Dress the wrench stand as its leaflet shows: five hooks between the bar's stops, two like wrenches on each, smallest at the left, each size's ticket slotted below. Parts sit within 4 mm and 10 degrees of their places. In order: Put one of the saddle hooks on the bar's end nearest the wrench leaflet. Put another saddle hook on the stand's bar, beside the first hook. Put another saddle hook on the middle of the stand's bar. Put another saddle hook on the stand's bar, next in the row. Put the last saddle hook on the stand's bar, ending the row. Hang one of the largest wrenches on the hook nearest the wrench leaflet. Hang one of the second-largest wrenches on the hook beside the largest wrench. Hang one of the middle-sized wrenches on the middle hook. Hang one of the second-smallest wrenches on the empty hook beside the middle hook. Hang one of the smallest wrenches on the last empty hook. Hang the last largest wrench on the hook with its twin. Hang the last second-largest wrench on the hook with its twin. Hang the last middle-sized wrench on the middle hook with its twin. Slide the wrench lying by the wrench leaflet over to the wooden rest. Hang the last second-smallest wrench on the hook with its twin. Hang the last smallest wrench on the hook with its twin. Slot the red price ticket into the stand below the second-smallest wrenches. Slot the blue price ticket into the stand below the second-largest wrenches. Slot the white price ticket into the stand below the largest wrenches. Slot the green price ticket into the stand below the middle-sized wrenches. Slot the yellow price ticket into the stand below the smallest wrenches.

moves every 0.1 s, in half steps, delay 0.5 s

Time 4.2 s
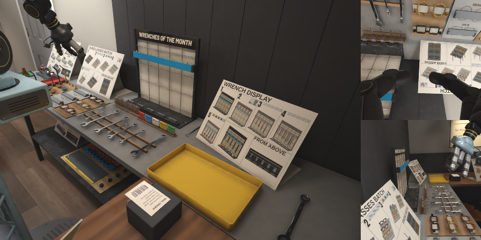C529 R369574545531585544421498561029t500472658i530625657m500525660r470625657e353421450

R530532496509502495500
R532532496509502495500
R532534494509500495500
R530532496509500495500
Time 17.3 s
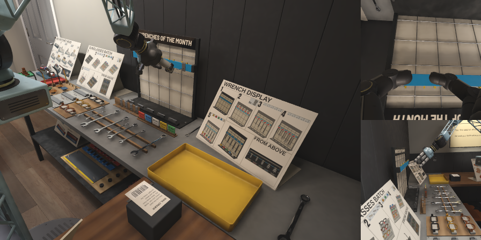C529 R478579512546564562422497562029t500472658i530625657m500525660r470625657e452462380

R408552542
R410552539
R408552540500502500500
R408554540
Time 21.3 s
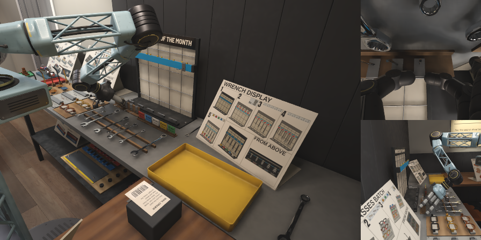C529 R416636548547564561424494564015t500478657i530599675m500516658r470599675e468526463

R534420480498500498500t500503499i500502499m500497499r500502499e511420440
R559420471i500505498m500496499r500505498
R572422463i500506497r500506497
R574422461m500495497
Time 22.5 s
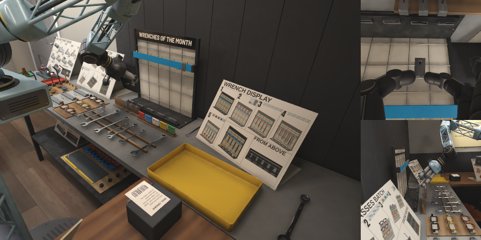C529 R442595533548564560424496564014t500478658i530603672m500516659r470603672e467480421

R579426468500500498500
R586436479
R592460507
R596484530
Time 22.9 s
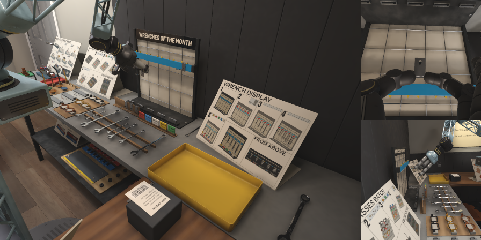C529 R457579525548564560424497564014t500478658i530604671m500516659r470604671e456462399

R584502544
R562508543i500499500r500499500
R529504525t500504498i500497501m500495497r500497501
R509502509i500495502m500494497r500495502
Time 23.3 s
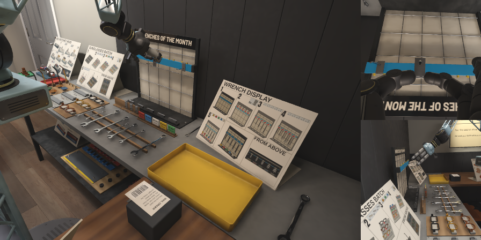C529 R475566521548564560423498564014t500478658i530605671m500516659r470605671e445451389

Ri500494503r500494503
Rt500503499i500497502m500496498r500497502
R498500500i500502499r500502499
Ri500504498r500504498
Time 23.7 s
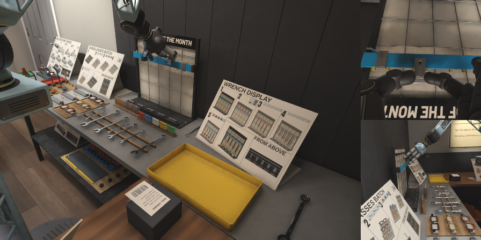C529 R488567529548564560423498564014t500478658i530603672m500516659r470603672e449454394

Ri500504498r500504498
R498500500
Ri500502499r500502499
hold
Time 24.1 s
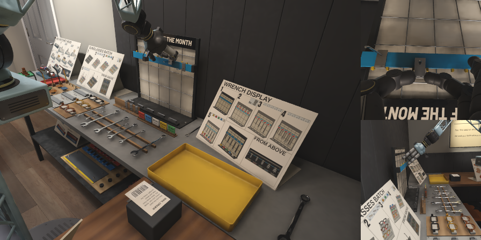C529 R489567529548564560424498564014t500478658i530599674m500516659r470599674e449454394

hold
R505502505
R507506511500502498500
R507510511
R505510505
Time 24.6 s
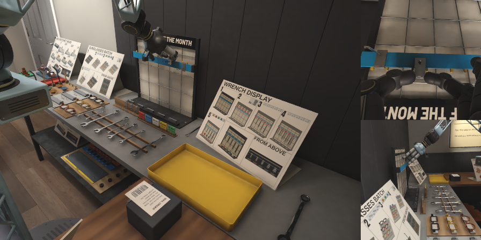C529 R488567529548564560424498564014t500478658i530603672m500516659r470603672e449454394

R500508500
R498510498
R498514498
R498514498
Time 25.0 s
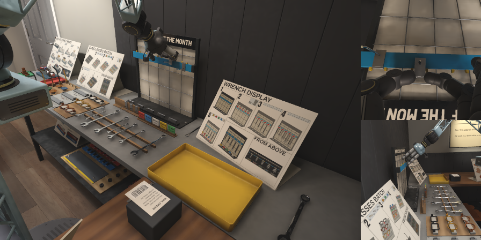C529 R489568531549564559424498565014t500478658i530604672m500516659r470604672e451456396

Rt500503499i500499501m500494497r500499501
R500506500i500496502r500496502
Ri500494503m500493496r500494503
Rt500504498m500492496
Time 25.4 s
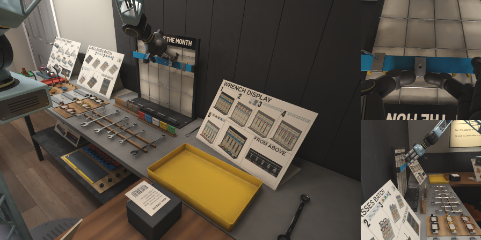C529 R489570530550563559424499565014t500479658i530604672m500516659r470604672e452458396

Rt500505498i500495502r500495502
hold
R502500502r500497501
hold
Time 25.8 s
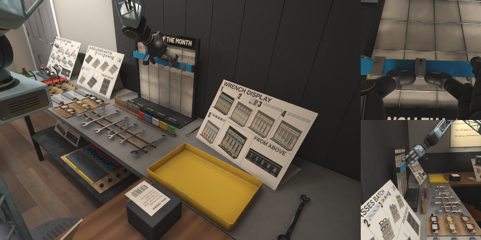C529 R489571530550563559424499565014t500479658i530600674m500516659r470600674e453459396

Ri500499501m500491496
Rt500506498m500490495
hold
hold
Rt500503499m500495498
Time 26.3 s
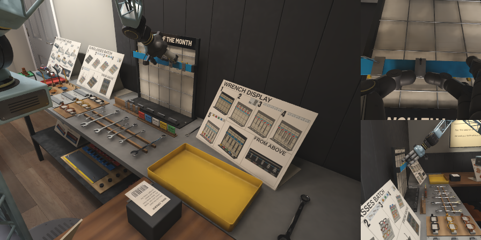C529 R489571530550563559424499565014t500479658i530596676m500516659r470595676e453459396

Rt500500499m500499500
Rt500499500m500501500
hold
Rt500498501m500502500
Rt500497501m500502500
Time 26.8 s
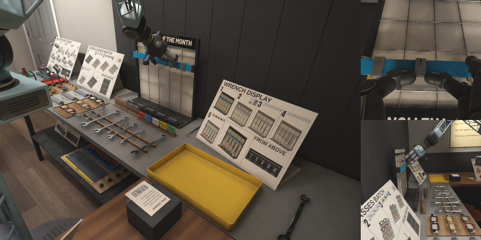C529 R489571530550563559424499565014t500479658i530595676m500516659r470595676e453459396

Rt500493501i500502499m500505500r500502499
Rt500491501i500516491m500506500r500514493
Rt500491501i500520488r500517491
Rt500493501i500519488m500503500r500520488
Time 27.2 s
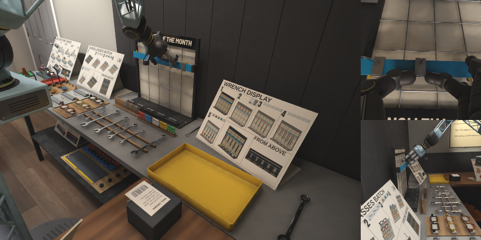C529 R489571530550563559424498565015t500479658i530595676m500517660r470595676e453459396

Rt500495501i500514490r500516488
Rt500498501i500510492m500501500r500511491
Rt500502500i500507494r500507494
Rt500504500
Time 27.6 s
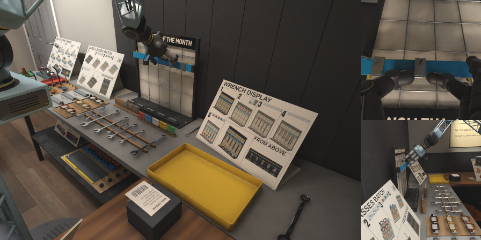C529 R489571530550563559424498565025t500474657i530604672m500523660r470603672e453459396

R491498489
R474494469
R456492453
R441494445
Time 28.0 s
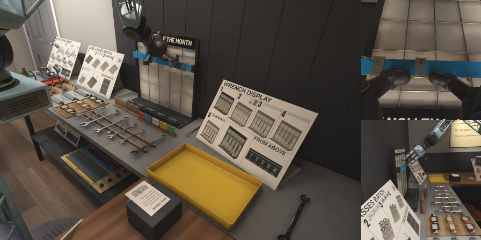C529 R489571530550563559424499565032t500469658i530621660m500525660r470622659e453459396

R431514460
R422540487
R417562512
R416570522498500500500
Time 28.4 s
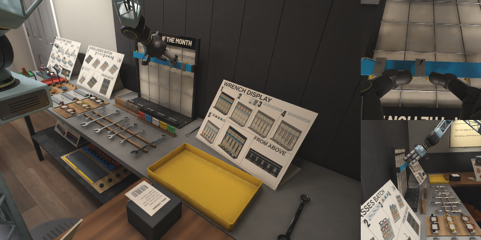C529 R486571526550563559424499565029t500472658i530624657m500525660r470624657e451457391

R416570524
R416570524
R416570524
R416570524
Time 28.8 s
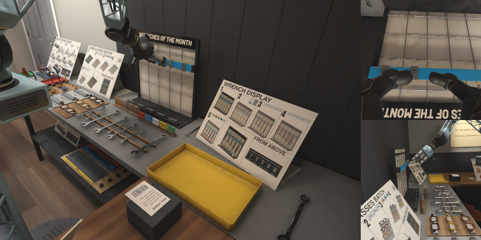C529 R471575520550563559424499565029t500473658i530624657m500525660r470624657e455462391

R416568524498500498500
R416568524
R416570524e518588613
R418572522e512596611
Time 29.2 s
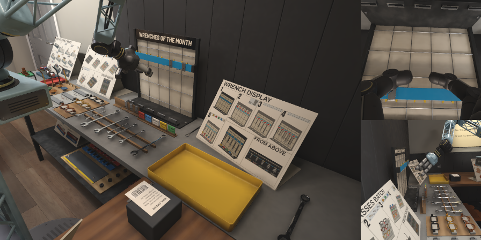C529 R453590525550564559424499565029t500473658i530624657m500525660r470624657e466477408

R428578523498498500500e501598605
R442588523e497600593
R464590519e497594571
R486582514500500500500e498580547
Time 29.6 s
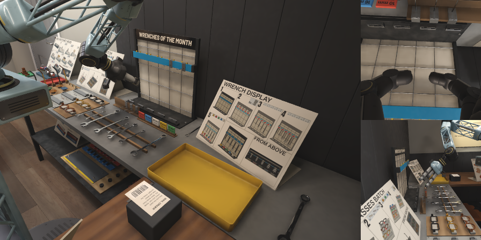C529 R436605531550564559424500565029t500473658i530624657m500525660r470624657e471494432

R497558508e501554522
R500528502
hold
hold
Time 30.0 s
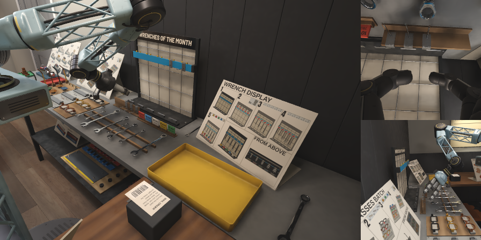C529 R422622536549564559423500564029t500473658i530624657m500525660r470624657e472514451

hold
hold
R509512507
R518522514
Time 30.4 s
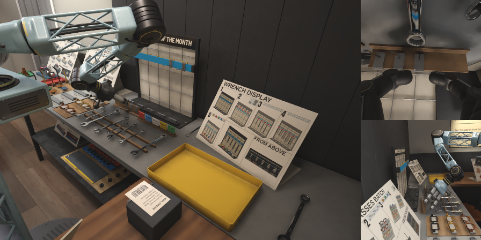C529 R421632537550564559424500564029t500473658i530624657m500525660r470624657e472522454

R518524516
R514516512
R507508507
hold
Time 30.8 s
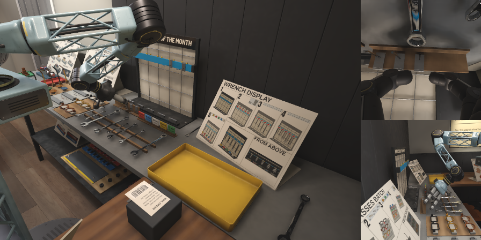C529 R422633538550564559424500564029t500473658i530624657m500525660r470624657e472522454

hold
Rt500502501m500497501
Rt500505501m500496501
Rt500509500m500496500
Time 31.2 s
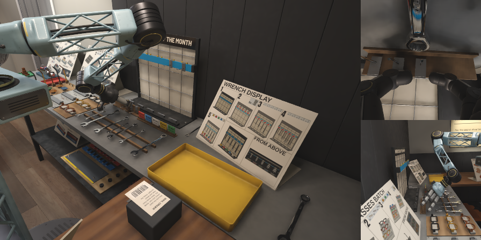C529 R425636540550564559424500564028t500473657i530624657m500525659r470624657e472524454

Rt500503500m500495500
Rt500502500m500495500
Rt500502500
Rm500497501
Rt500498500m500500501
Rt500500499i500499501m500497498r500498502
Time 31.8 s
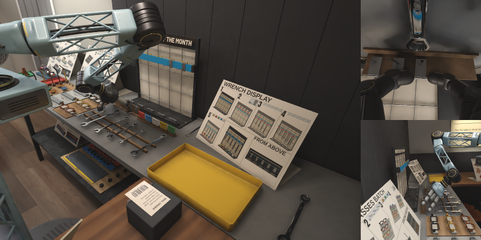C529 R425636540550564559424500564019t500478658i530624657m500521660r470624657e472524454

Rt500502499i500495505m500494497r500493506
Rt500504498i500493506m500492496r500493506
Ri500492506r500492506
Ri500492506m500491496r500492506
Ri500492506r500492506
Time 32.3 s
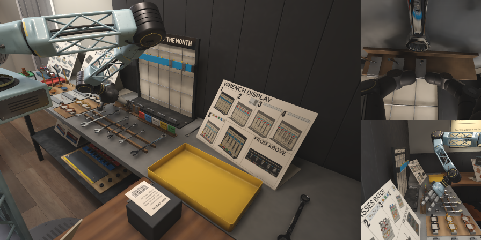C529 R425636540549564559423500564015t500479657i530624657m500517660r470624657e472524454

Ri500492505r500492505
Ri500492505r500492505
R502488502i500492505r500492505
R500466500i500492505r500492505
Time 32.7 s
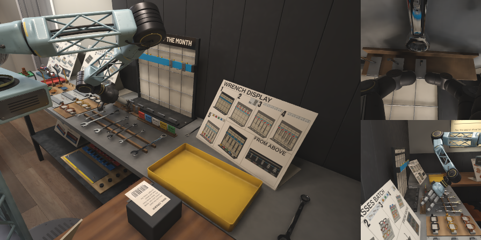C529 R425637540549564559423500564015t500479657i530615665m500517659r470615665e472524454

R500444500t500505498i500492504r500493504e498458484
R502430498t500504498i500495502m500493497r500496502
R513422494t500503499i500497501m500496499
R531414490t500502499i500500499r500501499
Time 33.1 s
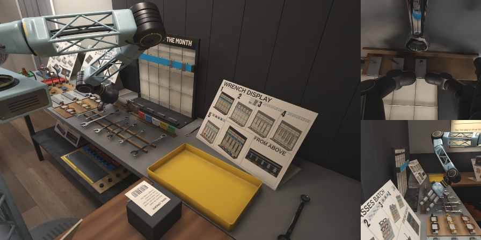C529 R425636540549564559424500564014t500479657i530605671m500517659r470605671e472523454

R543410487i500503498r500502498e497408428
R548408484i500505498r500503498
R552408483i500505498m500497498r500504498
R552408483i500503498r500504498
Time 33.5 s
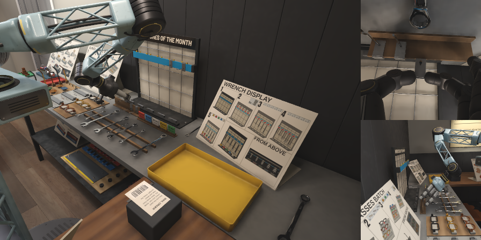C529 R426622540549564559423500564014t500479657i530598675m500516660r470598675e472511449

R550408484i500502499e471406409
R552408483e465410410
R552408483e457410411
R550406484e447410416
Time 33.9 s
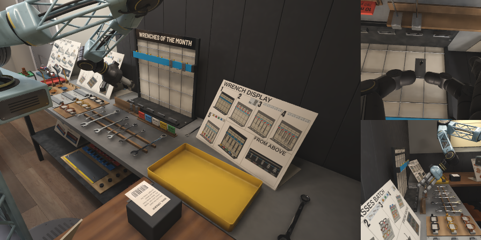C529 R436603536549564558424500564014t500479658i530602673m500516660r470601673e470490433

R553410487e442418423
R562416496e443428432
R570436515t500503499m500496499
R577466539
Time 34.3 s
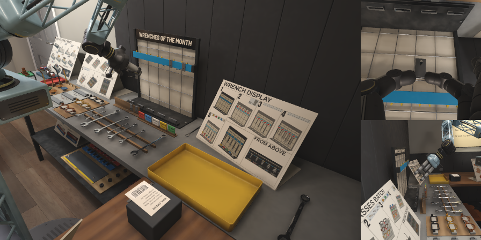C529 R446584533549564558423500564014t500479658i530604672m500517660r470604672e462470414

R575492553
R563506553m500495498
R537506538t500503498i500498501m500494497r500498501
R514504516t500504498i500495502r500496502
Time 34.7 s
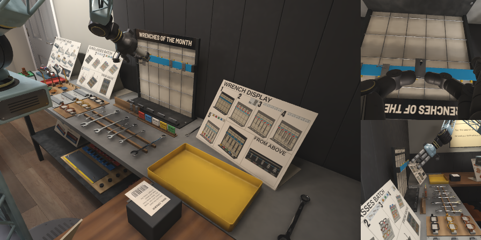C529 R459567532549564558423500564014t500479658i530604672m500517660r470604672e450455401

Ri500494503m500493496r500494503
Rt500503499m500495498
Ri500501500m500496498r500500501
R502502504500498500500i500503498r500503498
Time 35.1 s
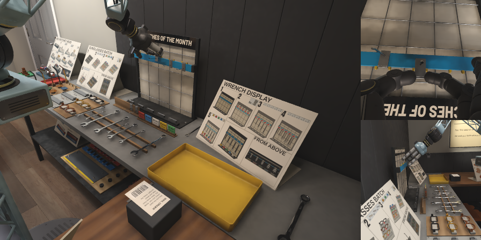C529 R472567542549565558423500564014t500479658i530604672m500517661r470604672e453458406

R507506507502496502500i500504498r500504498
R509510509502496502500i500504498r500504498
R507510507
R502510504
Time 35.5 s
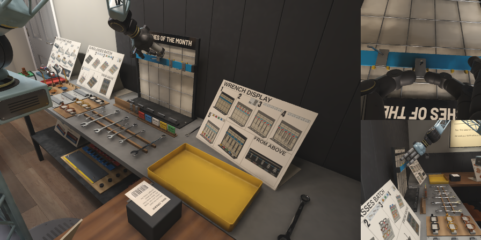C529 R472567542549564559423500564014t500479658i530599674m500517661r470599674e453458407

R498510500
R498512498
R498514498r500500499
R498514498i500499500m500494498
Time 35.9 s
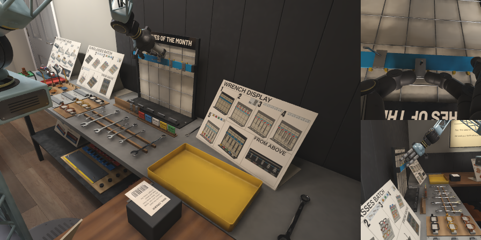C529 R474569544547564560422499563014t500479658i530604672m500517661r470604672e455461407

R500510500t500503499i500497502m500493497r500497501
Ri500497502m500494497r500497502
Ri500496502m500493496r500496503
Ri500496502r500495503
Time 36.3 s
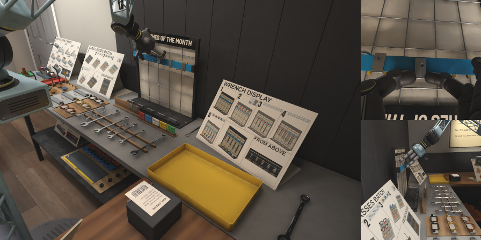C529 R473570543548564560422499563014t500479657i530604672m500517661r470604672e457462407

Rt500502499i500499500m500497498r500498501
Rt500500501i500503499m500500501r500502498
Rt500499500m500501500
Rm500501500
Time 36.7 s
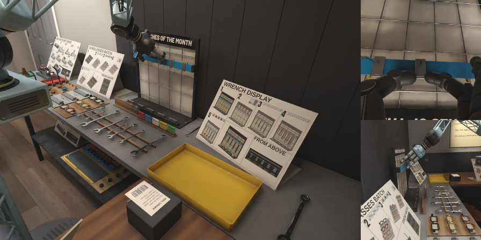C529 R473572543548564560422499563014t500479658i530601674m500517661r470601673e457463407

Rt500498500m500502500
Rt500497500m500502500
Rt500493501i500501499m500506500r500502499
Rt500491501i500511493m500509499r500510494
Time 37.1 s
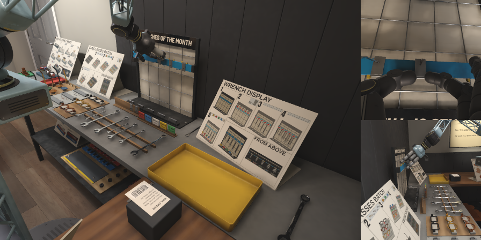C529 R473572543548564560422499563014t500479658i530602673m500517661r470601673e457463407

Rt500491501i500514491m500507499r500513492
Rt500492501i500515490m500503499r500513492
Rt500497501i500511491r500510493
Rt500501500i500507494m500499500r500509494
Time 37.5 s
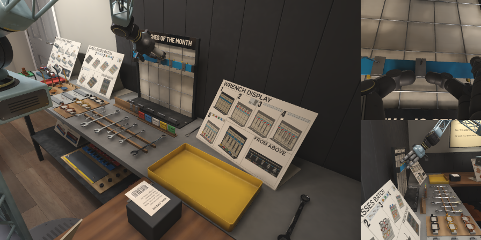C529 R473572543548564560422499563019t500477657i530603673m500520661r470602672e457463407

Rt500503500i500505496r500507494
Rt500503500r500505496
R491498489t500503500i500504496
R474492467e491488473
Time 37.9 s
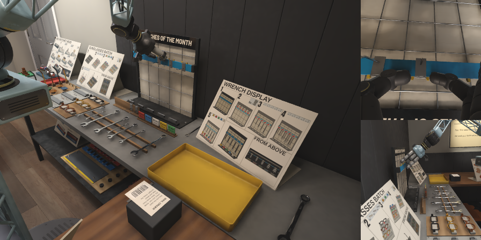C529 R473572543548564560422499563034t500469658i530619662m500526660r470617663e457463407

R453494447e489486461
R438502439e489488463
R433528450e508510485
R432562470e535546520
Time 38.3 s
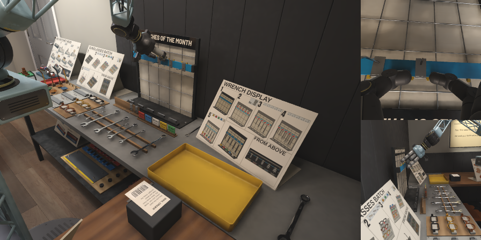C529 R473572543547564560422499563030t500472658i530623658m500525660r470625657e457463406

R432588486498502500500e555576552
R433598494
R431596494
R431596494500502498500
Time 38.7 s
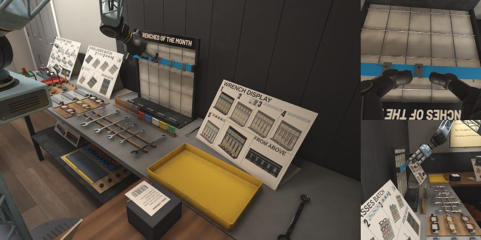C529 R461573532548564560422499563029t500473658i530624657m500525660r470625657e456462400

R433596494
R433598496
R443600497e524616584
R456606499500502500500e520620576
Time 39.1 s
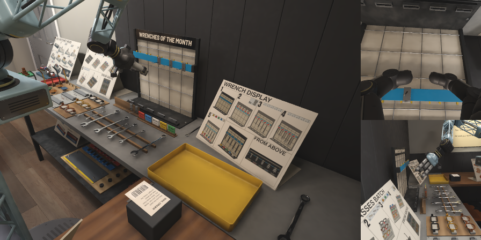C529 R447592529548564560423499563029t500473658i530624657m500525660r470625657e467479412

R472602503e512610561
R489590507e505594542
R499564504e503562522
R502530502498500500500e501528508
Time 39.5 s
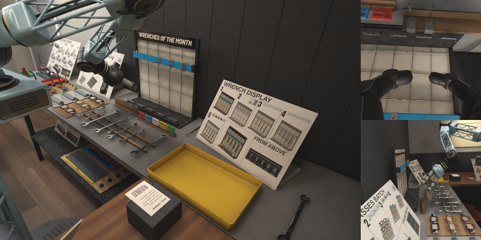C529 R433612529549564559423500564029t500473658i530624657m500525660r470625657e475502430

R500506500
hold
hold
R504506503e495490511
